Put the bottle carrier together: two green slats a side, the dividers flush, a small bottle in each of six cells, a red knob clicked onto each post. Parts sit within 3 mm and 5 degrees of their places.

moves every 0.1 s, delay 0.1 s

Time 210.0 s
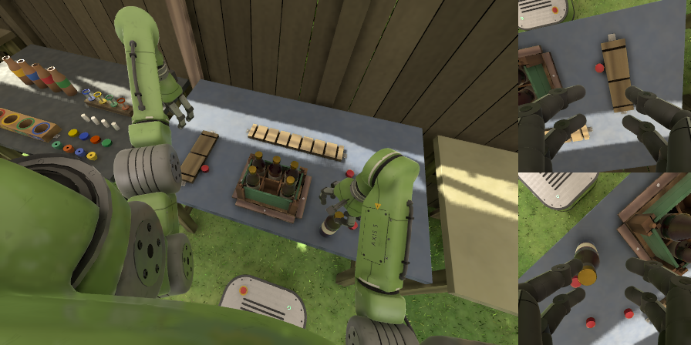C559 R557652307492599515453483587046t519469647i518531646m482531647r482469646e548620228 L436625375501600500415500553042t519529647i518471647m482471647r482529646e447590303

R508501496
R503500498
R501500498500500499500
R500500498
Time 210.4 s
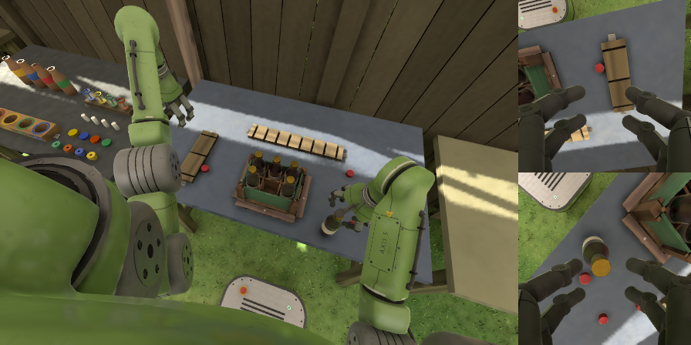C559 R560653306492598516458483589046t519469647i518531646m482531647r482469646e548621227 L436625375501600500415501553042t519529647i518471647m482471647r482529646e447590303

hold
R500500499
R500505499
R500513500
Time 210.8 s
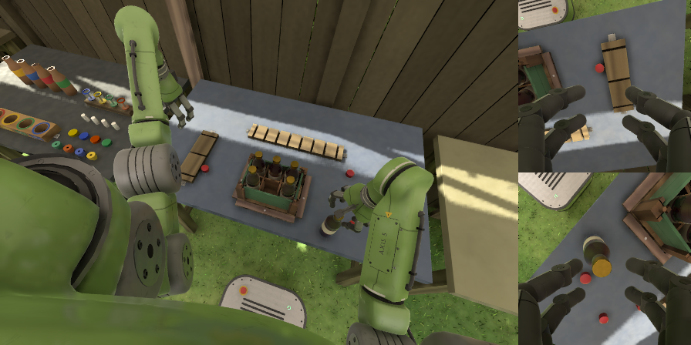C559 R560653306493599516458483589046t519469647i518531646m482531647r482469646e548621227 L436625375501600500415500553042t519529647i518471647m482471647r482529646e447590303

R500523500
R500531499
R500534498
R500533499
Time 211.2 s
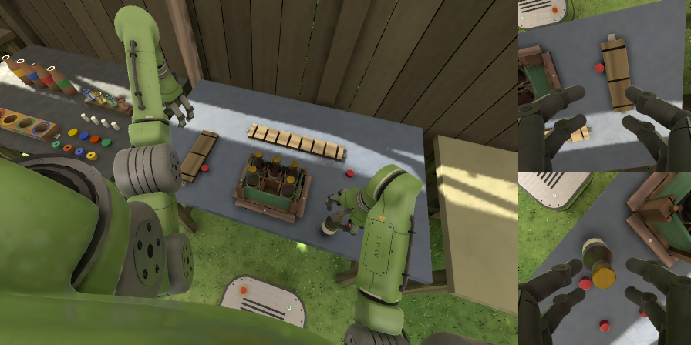C559 R560664306493599515457483589046t519469647i518531646m482531647r482469646e548627225 L436625375501600500415500553042t519529647i518471647m482471647r482529646e447590303

R500529499
R500523499t500503500i500497500m500497500r500502500
R500517498t500505500i500495500m500495500r500505500
R501512499t500505500m500495500
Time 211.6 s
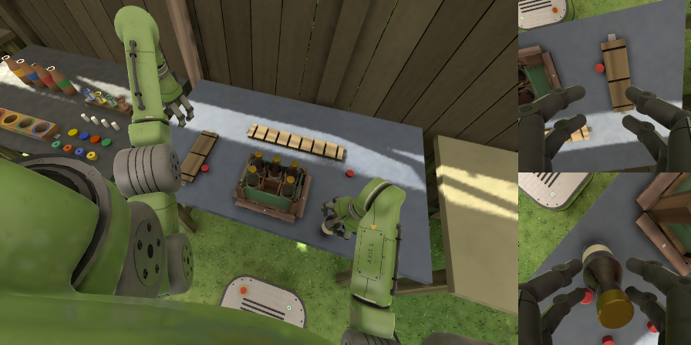C559 R560675306493599515458483589043t519471647i518530646m482530647r482470646e547631223 L436625375501600500415500553042t519529647i518471647m482471647r482529646e447590303

R501506499t500505500i500495500m500495500r500505500
Rt500505500i500495500m500495500r500504500
Rt500499500i500501500m500499500r500504500
Rt500501500i500499500m500498500r500501500
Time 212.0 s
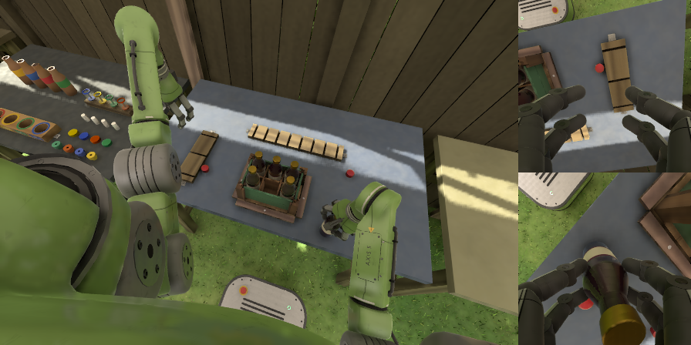C559 R560677306493599516458483589035t519475647i518527647m482526647r482475647e547632223 L436625375501600500415501553042t519529647i518471647m482471647r482529646e447590303

Rt500510497i500485496m500485496r500513497
Rt500518494i500474491m500475491r500523492
R500499498t500518493i500474490m500474490r500524491
R500492498i500476491
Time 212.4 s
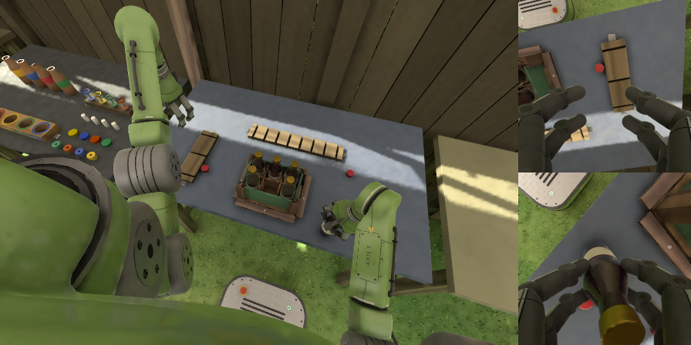C559 R560678306493599516458483589032t519477646i518524646m482524646r482477646e547632223 L436625375501600500415501553042t519529647i518471647m482471647r482529646e447590303

R500484499
R500471500t499518494i500475491m500475491r500525490
R498460500500501500500t499520492i500472488m500472488r500528488
R492451501500503500500t499522491i500469487m500469487r500531486
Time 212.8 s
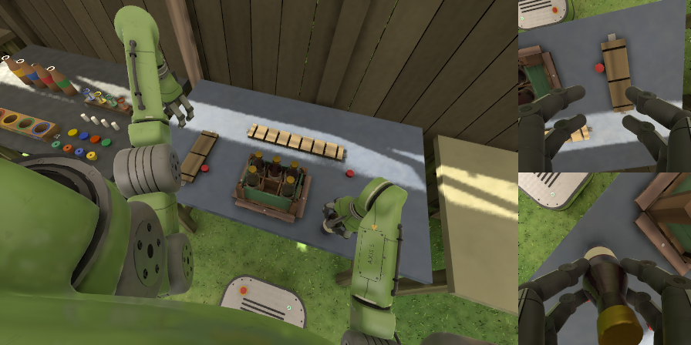C559 R560668306493599516458483589031t519477646i518524646m482523646r482477646e547629224 L436625375501600500415500553042t519529647i518471647m482471647r482529646e447590303

R485448502500505500500t499524490i500467485m500468485r500533484
R475450504500508500500r500533485
R466456505500511500500i500468486e500478512 Le500501501
R457467507500514500500
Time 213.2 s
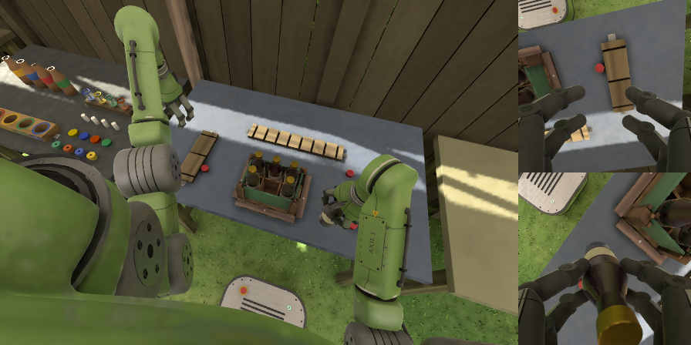C559 R551649308495599516468483593031t519477646i518524646m482523646r482477646e548621229 L436626375501600500415500553042t519529647i518471647m482471647r482529646e447591303

R451477508499517501500
R447487509499518501500
R446493512500519501500
R449498517500519500500
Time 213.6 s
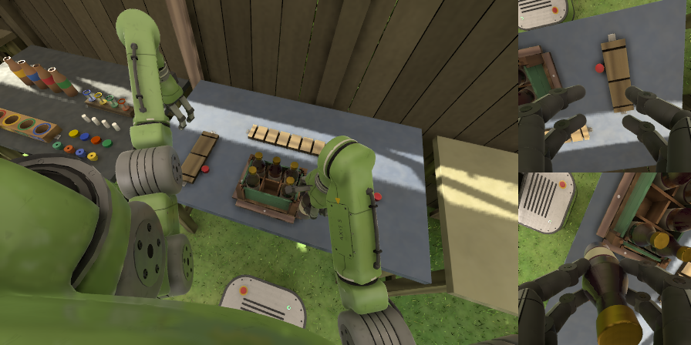C559 R530643313500599516492484598031t519477646i518524646m482523646r482477646e545619237 L436626375501600500415500553042t519529647i518471647m482471647r482529646e447592303

R453498523500519500500
R460498532500518501500
R468498540500518501500
R478498546500516501500
